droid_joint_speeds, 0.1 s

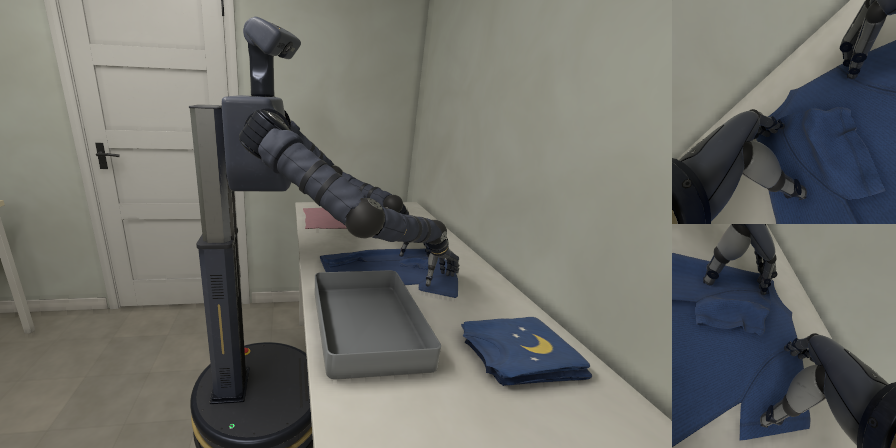R joints 54 34 -77 70 69 -36 -7, 620 -155 24, 0 0 -100, 76 65 -1, 96, tips 15 -12 123, 21 106 124, 4 106 126, -13 107 122, -28 104 103. L joints 46 15 -69 72 16 -62 61, 614 43 17, 0 0 -100, -100 2 0, 96, tips 15 9 124, 21 -101 126, 4 -102 124, -13 -103 121, -28 -102 104. Torso joints 782. Base. Camera 135 -1159 592, 12 93 -35, 99 -12 4

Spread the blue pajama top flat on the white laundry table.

[0.00, -0.02, 0.00, -0.04, 0.02, 0.00, -0.04, 0.00, 0.000, 0.000, 0.000, 0.000, 0.000, 0.000, 0.000, 0.000, 0.000, 0.000, 0.000, 0.000, 0.000, 0.000, 0.000, 0.00, 0.00, 0.00, -0.01, 0.00, 0.01, 0.00, 0.01, 0.000, 0.000, 0.000, 0.000, 0.000, 0.000, 0.000, 0.000, 0.000, 0.000, 0.000, 0.000, 0.000, 0.000, 0.000, 0.000, 0.000, 0.000, 0.00]
